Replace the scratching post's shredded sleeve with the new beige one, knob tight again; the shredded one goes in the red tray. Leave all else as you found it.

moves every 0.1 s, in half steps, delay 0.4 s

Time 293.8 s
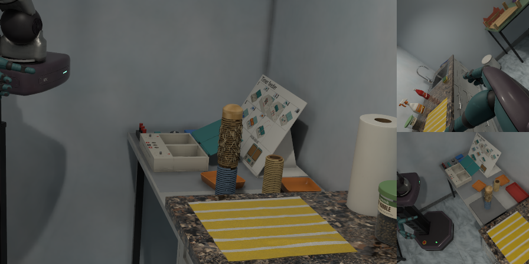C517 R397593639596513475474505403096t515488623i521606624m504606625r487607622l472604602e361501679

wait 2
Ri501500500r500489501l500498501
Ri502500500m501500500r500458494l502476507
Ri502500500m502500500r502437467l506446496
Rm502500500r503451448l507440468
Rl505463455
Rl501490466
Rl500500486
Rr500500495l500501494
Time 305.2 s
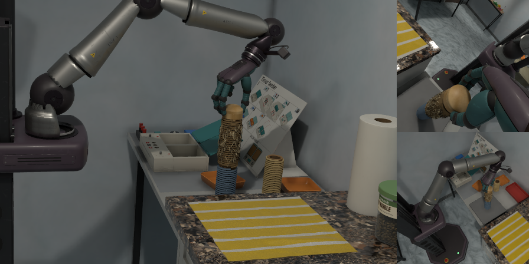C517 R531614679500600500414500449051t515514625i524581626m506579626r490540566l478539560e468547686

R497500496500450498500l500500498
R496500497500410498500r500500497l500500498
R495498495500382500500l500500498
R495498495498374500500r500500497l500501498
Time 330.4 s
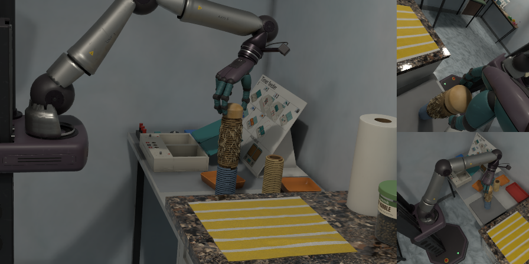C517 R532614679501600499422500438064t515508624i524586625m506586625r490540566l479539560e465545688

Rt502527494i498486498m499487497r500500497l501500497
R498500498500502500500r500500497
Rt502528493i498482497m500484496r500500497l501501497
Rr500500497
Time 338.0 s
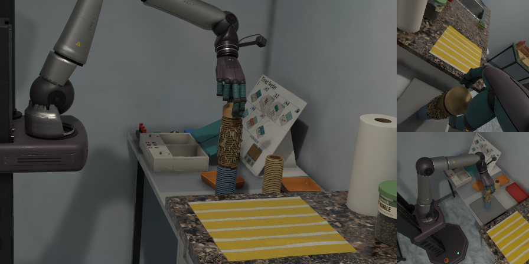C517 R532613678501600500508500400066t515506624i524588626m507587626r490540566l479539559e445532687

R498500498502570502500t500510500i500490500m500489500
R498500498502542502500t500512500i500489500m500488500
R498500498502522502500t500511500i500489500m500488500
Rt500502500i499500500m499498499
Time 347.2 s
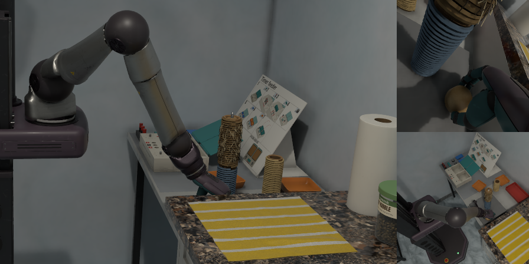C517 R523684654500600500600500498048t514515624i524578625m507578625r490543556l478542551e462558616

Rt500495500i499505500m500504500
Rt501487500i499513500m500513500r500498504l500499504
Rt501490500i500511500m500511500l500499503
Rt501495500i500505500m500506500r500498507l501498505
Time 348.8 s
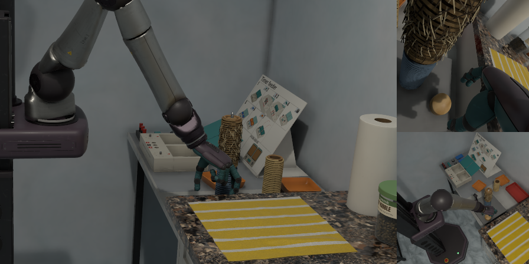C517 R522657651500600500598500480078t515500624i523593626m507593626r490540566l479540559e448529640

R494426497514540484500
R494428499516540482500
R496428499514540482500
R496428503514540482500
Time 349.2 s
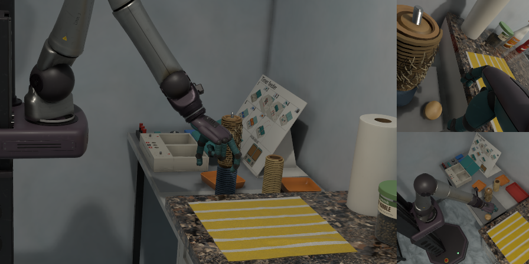C517 R522641651508599506591495458078t515500624i523593626m507593626r490540566l478539559e437521652

R497428506514540484500
R498432518516540484500
R500436528516540484500
R501446540516542482500
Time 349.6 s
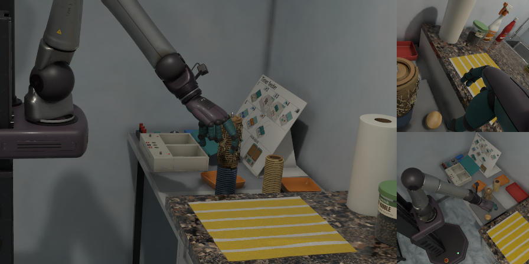C517 R522630651520597511579491439078t515500624i523593626m507593626r490540566l478539559e429517658

R505456552516542482500
R508470561514540482500
R509482567514540484500
R509494571514540484500
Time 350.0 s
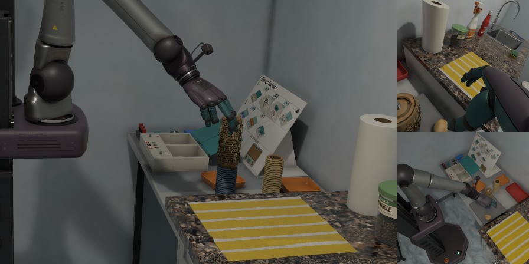C517 R522616655535593513557490418078t515500624i523593626m507593626r490540566l478539559e419515666

R509502571516540484500
R509506565514538484500
R508508557512532486500
R505504538507520491500
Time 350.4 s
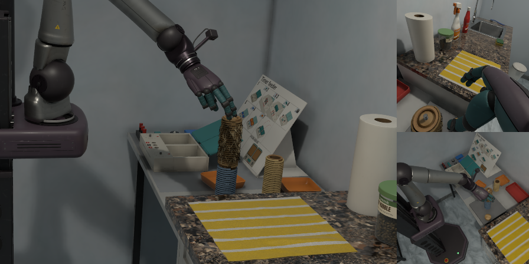C517 R524611666548587511533493406078t515500624i523593626m507593626r490540566l478539559e422515666

R500502518503510496500
hold
hold
hold
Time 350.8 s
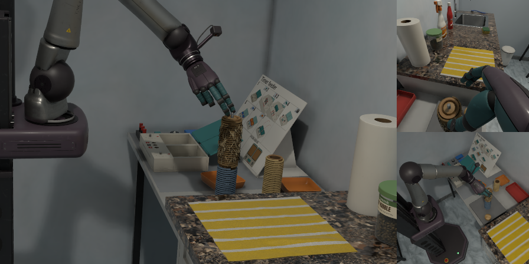C517 R526612677557582506511499401078t515500624i523593626m507593626r490540566l478539559e432517666

hold
hold
R499498496
hold
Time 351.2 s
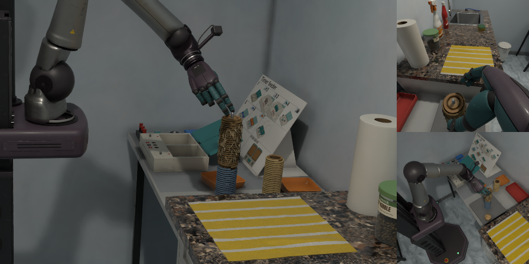C517 R526612678558581505509500400078t515500624i523593626m507593626r490540566l478539559e433517666

hold
R500500498
hold
hold
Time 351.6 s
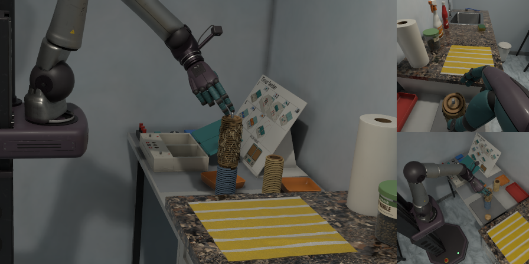C517 R526612678558581505509500400078t515500624i523593626m507593626r490540566l478539559e433517666

hold
R504516499t500504500i500496500m500496500
R510532499e541512489
R516548500t500503500i501500500m500499499
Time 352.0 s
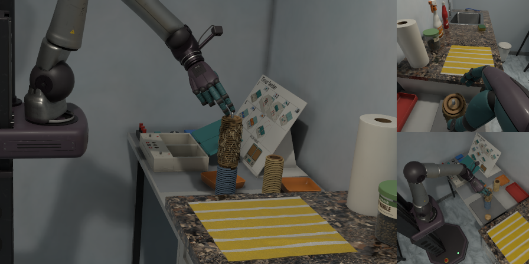C517 R527612678558581505509500400078t515500624i523593626m507593626r490540566l478539559e433517666

R518550500t501512500i500495500m500495499r500500498l501500499
R514546500t500505500i500498500m500497499r500500499l501500500
R508538499t500512500i499493500m500493500r500501498l500501498
R502522500502498498500t500507500i500492500m500491501r500500501l500500501
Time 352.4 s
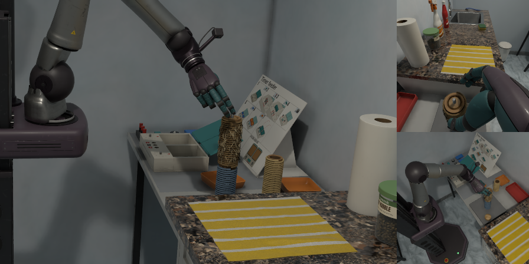C517 R528615678558581505509500400072t515503624i523590626m507590626r490540566l478539559e439519665

R500510498t500510500i500489500m500488501
R497502496500498500500t500497500i500489500m500493500
R498500498t500509499i500498500m500497499r500500499
Rt501523496i499496499m499494498r500500497l500500498
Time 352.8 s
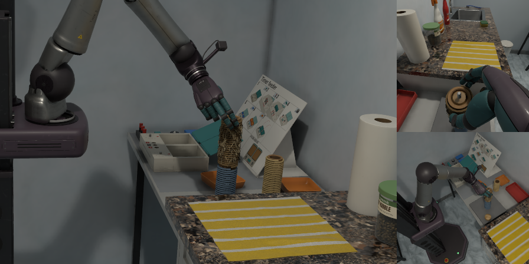C517 R530623678558581505509500400057t515513625i523585626m507584625r490540564l479539558e447522664

Rt502534493i499492499m499491497l501500497
Rt501529493i499488498m499487496r500500497
R497496496t501529493i499485498m500483496r500500497l501501497
R497474496r500500497
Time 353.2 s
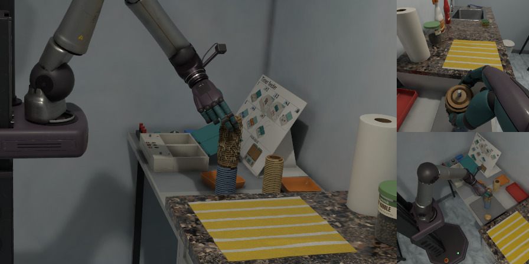C517 R531624678558581506510500401052t516511625i524578626m507579626r490540566l479539559e446522664

R497448496r500500497l500500498
R498416498m500484496r500500497l500500498
R498396498
R498384498500502500500r500501498l500501498
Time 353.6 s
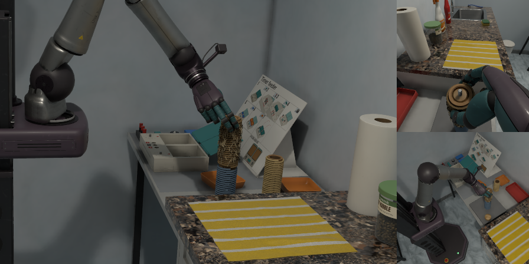C517 R531624678558581506510500401050t516516624i524580626m506581625r490540561l479540555e446522664

R498380498
R498380498
R500382498r499501499l500501499
R508386499500498500500
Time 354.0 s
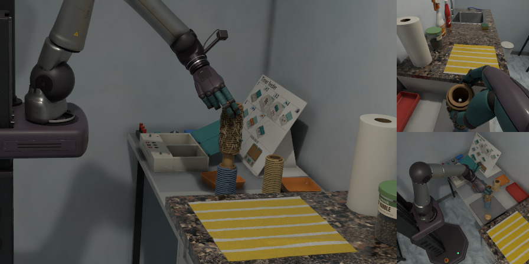C517 R530612678558581506510500401050t516516625i524580626m506580625r490540558l479540553e437518665

R521396505500496500500
R552426515500494498500t502530493r500502499
R582460523500492498500
R609488532500492500500
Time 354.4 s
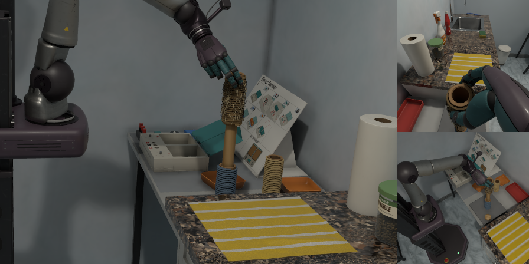C517 R531588678558581505509500400050t515516625i524580626m506580625r490541557l478541552e421515668

R622504534500492500500
R624514536500492498500
R622524536500492498500
R618534537502492498500
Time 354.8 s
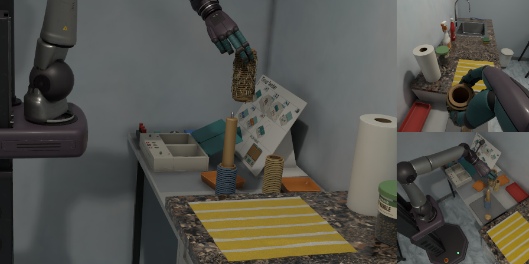C517 R541576682558581508513500401050t515516625i524580626m506580625r490543556l478541551e431517666

R614546535502492498500
R607560532502492498500
R601572531500492498500
R593584528500492498500
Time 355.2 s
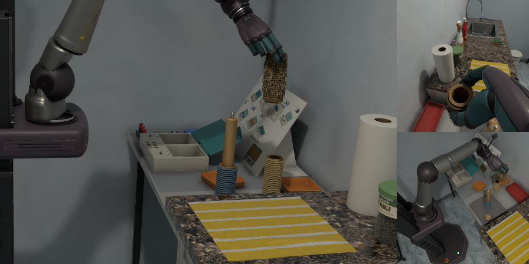C517 R563579688557582510518500402050t515516625i524580626m506580625r490543556l478541551e454526666

R584592525500492498500
R576602522500492498500
R567606521502490498500
R563610520500490498500
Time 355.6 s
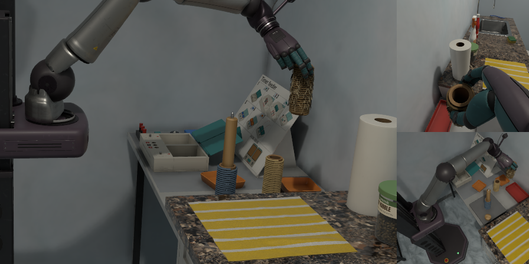C517 R580589694556582513522501402050t515516625i524580626m506580625r490543556l478541551e468535669

R561612518500490498500
R557616517500492498500
R552618515502492498500
R540620511502492498500
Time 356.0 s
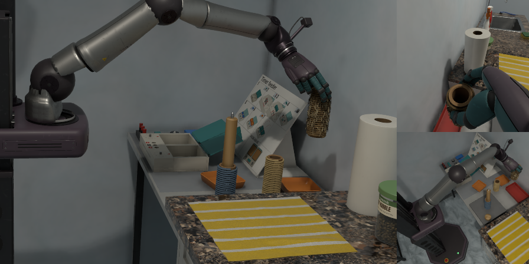C517 R596609699556582516527500404050t515516625i524580626m506580625r490543556l478541551e483553674

R527618506502492498500
R513602504502494498500
R504576501500496498500
R498542498
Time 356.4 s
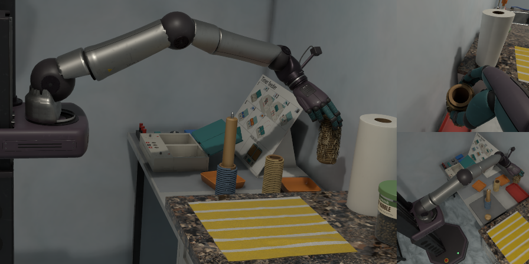C517 R607630702555582519532500405050t515516625i524580626m506580625r490543556l478541551e491570679

hold
R496504499
hold
hold
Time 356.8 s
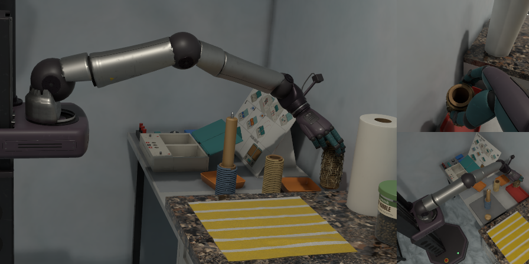C517 R610647703555581521535500406050t515516625i524580626m506580625r490543556l478541551e494579680

Rt503530492i497486497
R498496498
hold
R498494498
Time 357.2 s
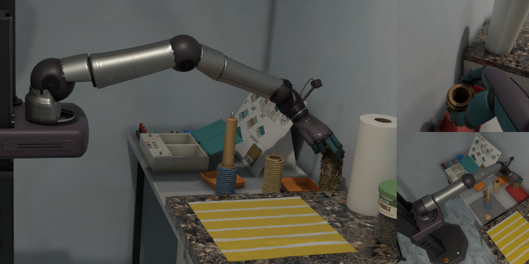C517 R610649703555581521536500407050t515516625i524580626m506580625r490543556l478541551e494579680

hold
hold
hold
R498512498
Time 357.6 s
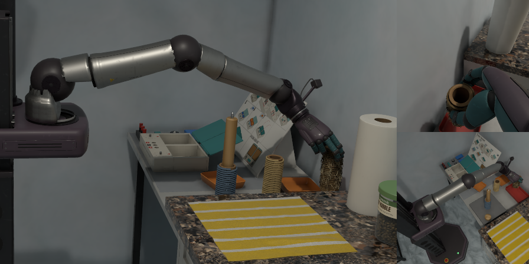C517 R610649703555581521536500407050t516516624i523580625m506580625r490543556l478541551e494579680

R498528498500498502500
R498552500t501529493i499485498
R498562500
R498562500500500502500
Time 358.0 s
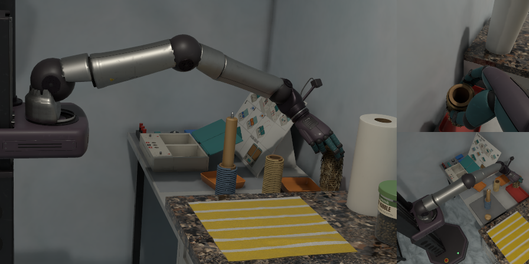C517 R610648703555581521536500407050t516516624i523580625m506580625r490543556l478541551e494579680

R498548498
R498530498
R498518498498500500500
R498508498
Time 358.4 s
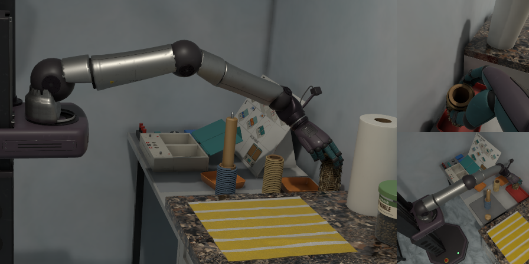C517 R610656703554582521536500407050t516516624i523580625m506580625r490543556l478541551e495584681

R498506498t500523495i499489499m501488497
Rt500508499i500496500m500496499
R498500498500498500500t500499500i500501500m500501500
Rt500497500i500503500m500503500
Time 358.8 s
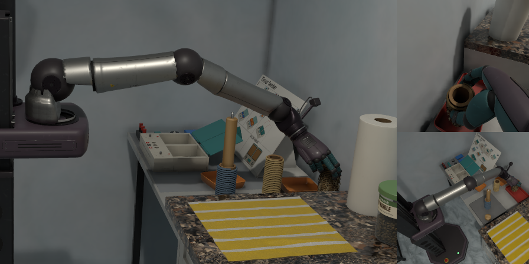C517 R610663703553582521536500407050t516516624i523580625m506580625r490543556l478541551e496588682

Rt500496500i499505500m500505500
Rt499483500i499515500m500515500r500498504l500499502
Rt499486500i500512500m500511500r500499503l500498505
Rt499492500i501505500m500505500r500498507l500499504
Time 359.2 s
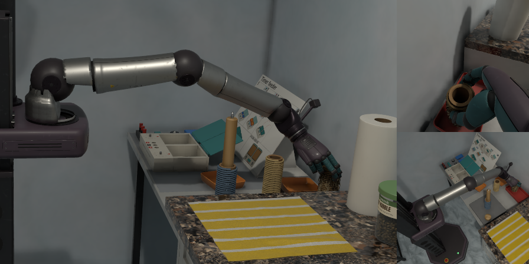C517 R610664703553582521537500407053t516514624i524582625m506582625r490543556l478541551e496589682

hold
Rt500501500r500500504l501500502
R494486497r500500502
R487468496r500500502l500500502
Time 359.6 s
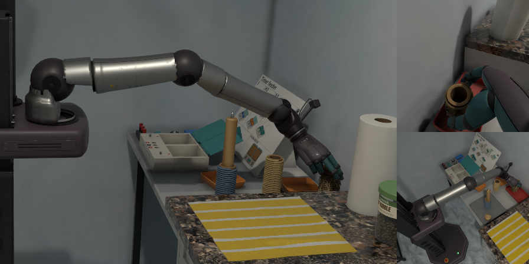C517 R610664703553582521537500407080t515499625i523595625m506594625r490542559l478540555e496589682

R471444494l500500502
R449424499502502500500r500500501
R426422506500504500500
R405432515500506500500
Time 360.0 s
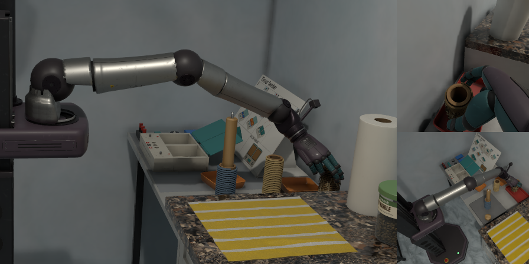C517 R609663703553582521537500407078t515500625i524594626m506593625r490541564l479540557e496587681

R392452524l500499501
R385470531500506502500
R382484538500506502500
R381492544500508502500
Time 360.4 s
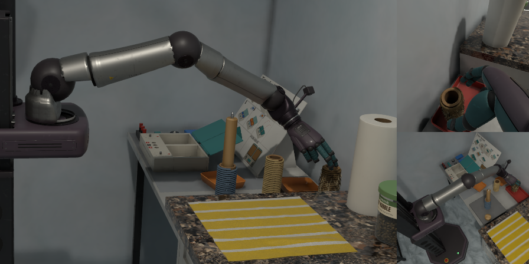C517 R600651704554582520536500407078t515500625i524594626m506593625r490540566l478540559e491569677

R389502543
R404516539500506502500l501500500
R433530529500506500500
R464540521
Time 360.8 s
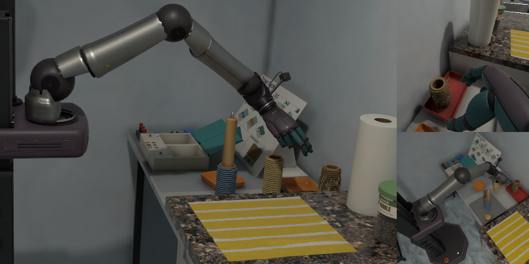C517 R580646709554582519532500405078t515500625i524594626m506593625r490540566l478539560e484555679

R487538510
R496524503500502502500
hold
hold
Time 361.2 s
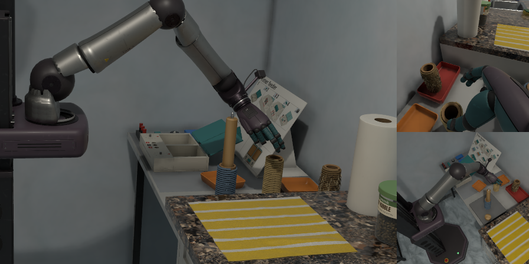C517 R566648715555582517529500404078t515500625i524594626m506593625r490540566l479539560e482552682

hold
R507504507t500504500i500496500m500496500
R516514514
R524534515t499500500i499500500m500499500
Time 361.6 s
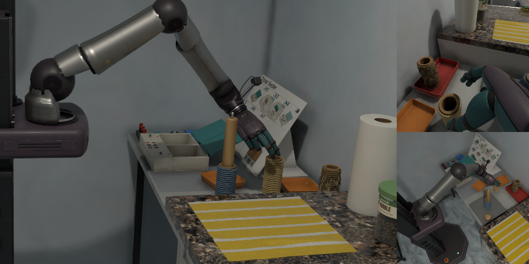C517 R564654717554582516528500404078t515500625i524594626m506593625r490540566l479539560e483555684

R524550511t500508500i500497500m500496499r500500499l500500499
R519554506t500499500i500501500m500499500r500500501l500501500
R512546502t500508500i500496500m500496500r500500499l500501499
R506526499500498498500t500503500i500496500m500495501r500500501l500500501
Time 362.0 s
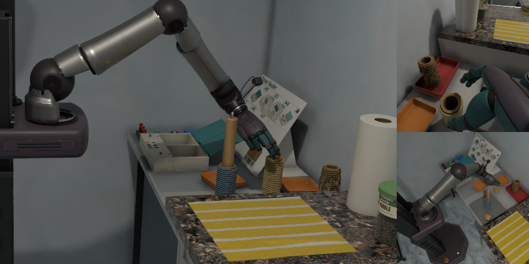C517 R565654718554582516528500404073t515503625i524591626m506590625r490540566l479539560e484556685

Rt500510500i500489500m500488500
Rt500510500i500489500m500488500
R498500498500498500500t500510500i500489500m500495500
Rt500505499i500499500m500497499r500500499l500500499
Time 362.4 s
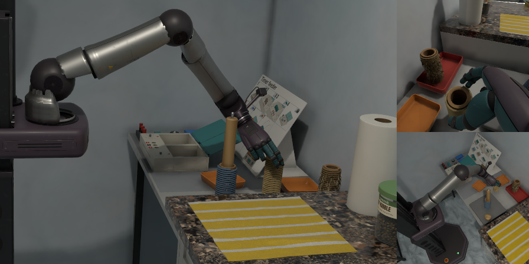C517 R570664720554583516528500404065t515508625i524589626m506587625r490540565l479540559e488565688

Rt501517497i499495499m500492497r500500497l500500497
Rt502527494i499490498m500486496l501500497
Rt502527494i499488498r500500497
Rt501529494i499485498m499482496r500500497l501501497
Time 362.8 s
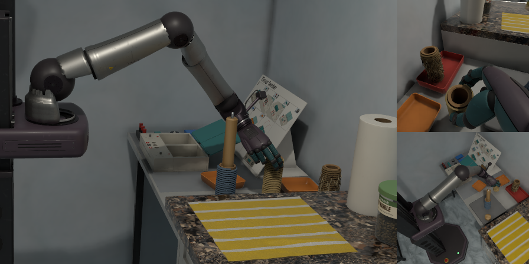C517 R570665720554582516529500404052t515512625i524579626m506579626r490540566l479539560e488565688

Rr500500497
R500500498r500500497l500500498
Rr500500497l500500498
hold
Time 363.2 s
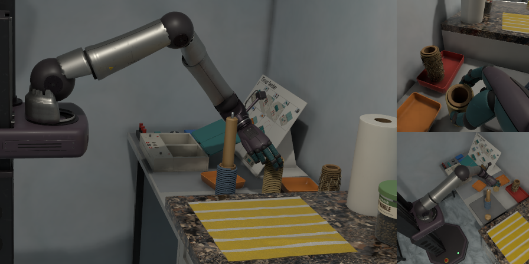C517 R570665720554582516529500404050t516514624i524580625m506580625r490540563l479539557e488565688

Rr500501497l500501498
hold
hold
R498474498r499501499l500501499
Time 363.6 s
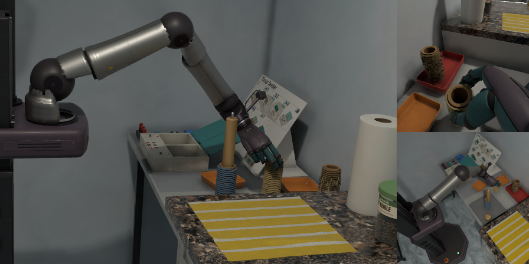C517 R570665720554582516529500404050t515514624i524579625m506579625r490540559l479540554e488565688

R496446497502502500500
R490406489
R481384480500502500500r500502499
R474372469
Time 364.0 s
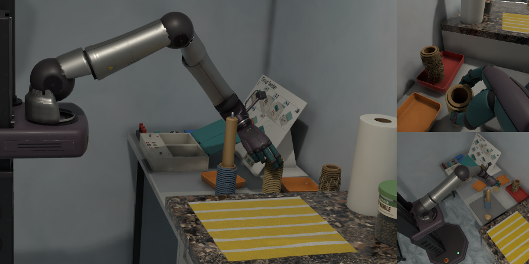C517 R570665720554582516529500404050t515514624i524579625m506579625r490541557l479541552e488565688

R465370462
R462372457500502502500
R460372457
R460374457500500502500
